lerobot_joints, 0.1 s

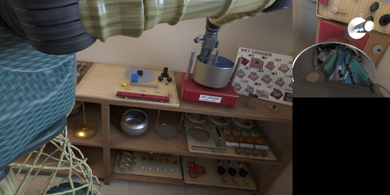R joints 103 34 60 79 106 71 -84, 887 -229 213, -1 0 -100, 84 54 -1, 13. Torso joints 788. Base. Camera -118 -574 581, 69 49 -54, 63 -77 10
{"j1.pos": 102.8, "j2.pos": 34.1, "j3.pos": 60.0, "j4.pos": 78.6, "j5.pos": 105.8, "j6.pos": 70.7, "j7.pos": -84.0, "grip.pos": 12, "t1.pos": 788.1, "forward.pos": 0.0, "left.pos": 0.0, "turn_left.pos": 0.0}

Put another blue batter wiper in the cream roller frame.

{"j1.pos": 102.3, "j2.pos": 34.1, "j3.pos": 59.9, "j4.pos": 78.5, "j5.pos": 105.5, "j6.pos": 70.1, "j7.pos": -83.9, "grip.pos": 0, "t1.pos": 788.1, "forward.pos": 0.0, "left.pos": 0.0, "turn_left.pos": 0.0}
